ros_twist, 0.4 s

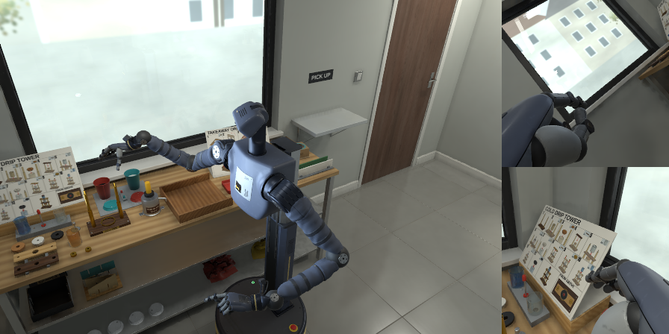R 525 -607 1137, 59 7 -80, 45 -86 25, 96, tips 15 -12 123, 21 105 124, 4 106 126, -12 107 121, -28 104 103. L 418 264 862, 67 -34 -66, -56 36 -75, 0, tips 33 -78 94, 28 -110 121, 6 -40 64, -10 -37 59, -22 -38 54. Base. Camera 832 1059 2041, -50 -70 -51, -82 57 1

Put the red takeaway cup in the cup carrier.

right_twist: {linear: {x: 0.005, y: -0.178, z: -0.152}, angular: {x: 0.27, y: -0.07, z: -0.49}}
right_gripper: {position: 0.096}
right_thumb: {thumb_x: 0.000, thumb_y: 0.000, thumb_z: 0.000}
right_index: {index_x: 0.000, index_y: 0.000, index_z: 0.000}
right_middle: {middle_x: 0.000, middle_y: 0.000, middle_z: 0.000}
right_ring: {ring_x: 0.000, ring_y: 0.000, ring_z: 0.000}
right_little: {little_x: 0.000, little_y: 0.000, little_z: 0.000}
left_twist: {linear: {x: 0.000, y: 0.000, z: 0.000}, angular: {x: 0.00, y: 0.00, z: 0.00}}
left_gripper: {position: 0.000}
left_thumb: {thumb_x: 0.000, thumb_y: 0.000, thumb_z: 0.000}
left_index: {index_x: 0.000, index_y: 0.000, index_z: 0.000}
left_middle: {middle_x: 0.000, middle_y: 0.000, middle_z: 0.000}
left_ring: {ring_x: 0.000, ring_y: 0.000, ring_z: 0.000}
left_little: {little_x: 0.000, little_y: 0.000, little_z: 0.000}
cmd_vel: {linear: {x: 0.000, y: 0.000}, angular: {z: 0.000}}
